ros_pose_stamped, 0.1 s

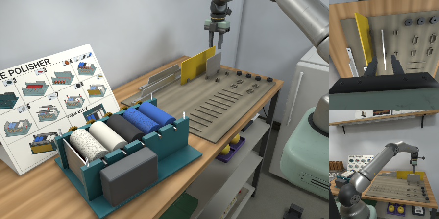R 637 -360 984, 0 0 -100, -100 0 0, 36. Base. Camera 38 812 1408, 52 -68 -52, -79 -61 0
pose: {position: {x: 0.6372, y: -0.3600, z: 0.9835}, orientation: {x: 0.707, y: -0.708, z: 0.000, w: 0.001}}
gripper: {position: 0.0355}
base: {forward: 0.0000, left: 0.0000, turn_left: 0.000}

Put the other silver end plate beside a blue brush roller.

pose: {position: {x: 0.6375, y: -0.3612, z: 0.9793}, orientation: {x: 0.707, y: -0.707, z: 0.002, w: 0.001}}
base: {forward: 0.0000, left: 0.0001, turn_left: 0.000}
